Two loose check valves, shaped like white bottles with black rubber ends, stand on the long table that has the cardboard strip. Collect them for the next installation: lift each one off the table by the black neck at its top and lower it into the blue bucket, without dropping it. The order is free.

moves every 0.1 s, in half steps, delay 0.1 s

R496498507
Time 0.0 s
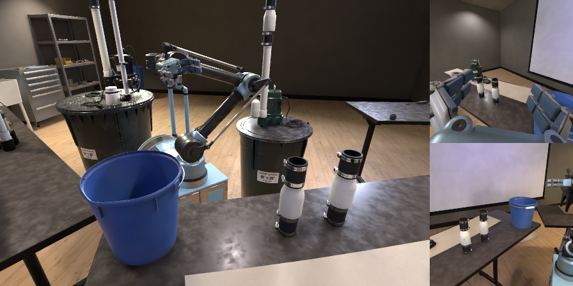C525 R475525477566507425426524437120

R498502499
R509510492501498503500
R519516485503498505500
R528522478504498508500
R533524475505498510500
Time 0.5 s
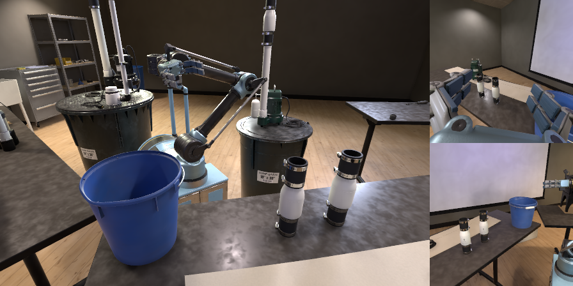C525 R479528473567510426426523437120

R533524475505498512500
R531524474505498512500
R532526472506498513500
R534526471506498513500
R537526470506498514500
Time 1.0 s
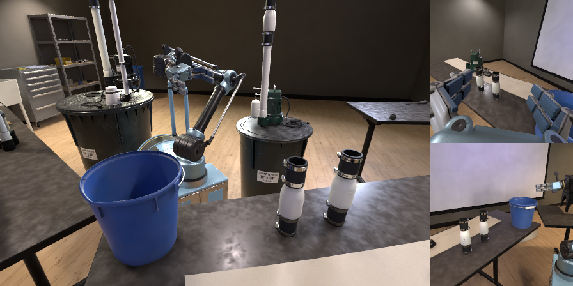C525 R488534465567519429426519436120

R540526469508496515500
R540528467510496516500
R543530463509496518500
R547532458508496520500
R550534455510494522500
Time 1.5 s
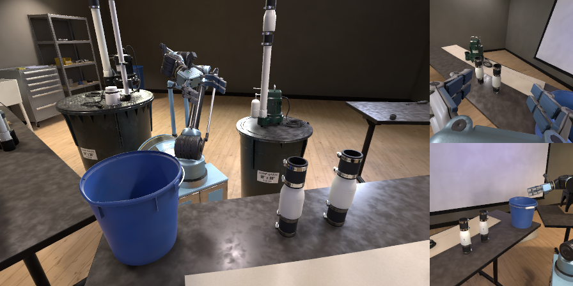C525 R501543454566535433426513434120

R555536453512494523500
R558538451512492523500
R558538449510492522500
R561540448510494522500
R566542444512494523500
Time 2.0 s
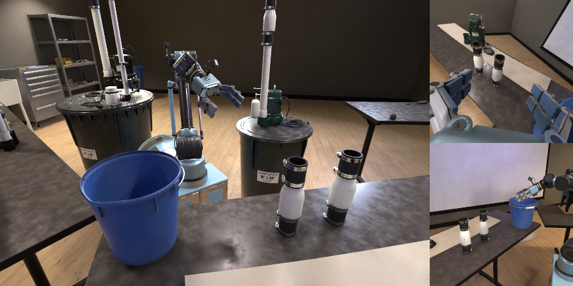C525 R514552443561551440428505431120

R570546439512494521500
R574548433511494518500
R576550434508494513500
R578550433504496508500
R575548436
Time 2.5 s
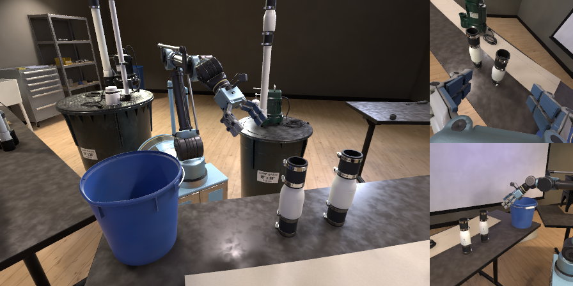C525 R535566425555565448431500428120

R573546437
R561538446
R544526462
R523514480
R509504492
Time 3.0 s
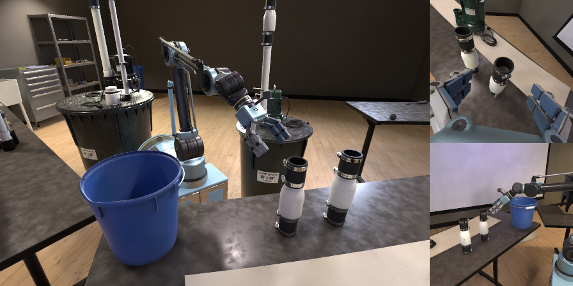C525 R549576413554566448431500428120

hold
hold
hold
hold
hold
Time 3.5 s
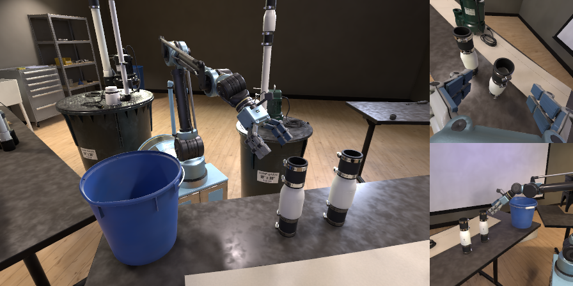C525 R549576413555566448431500428120

R496496505
R496494505
hold
hold
hold
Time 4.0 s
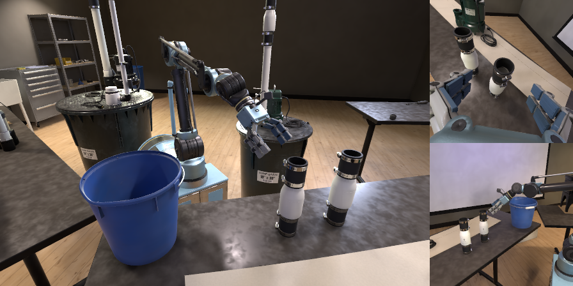C525 R549575413555566448431500428120

R506506494500500500497
R515516486500500500487
R531532470
R543542459500500500489
R551550451
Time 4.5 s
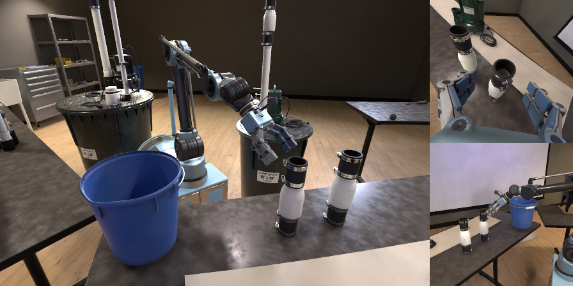C525 R554581407555566448431500428098

R548550455500500500488
R536538465
R522524478
R509508490
hold
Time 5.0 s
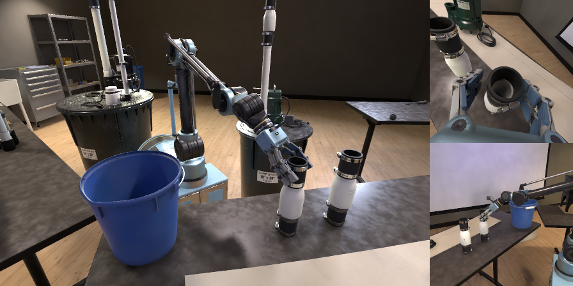C525 R563590399554566448431500428086

hold
R499496504500500500460
hold
hold
R497498501
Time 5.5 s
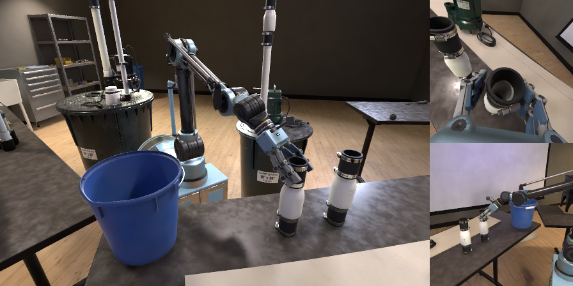C525 R563590399554566448431500428059

hold
hold
hold
hold
R499482502
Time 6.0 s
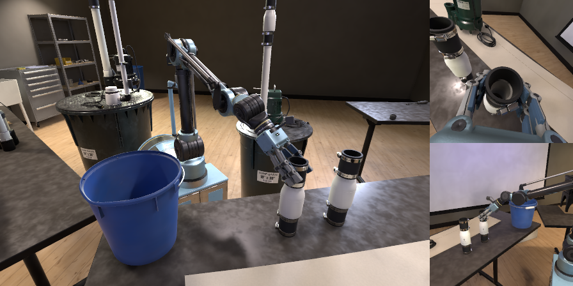C525 R563590399555566448431500428059

R499462502
R496428501
R491402501
R485382501498502499500
R479378500
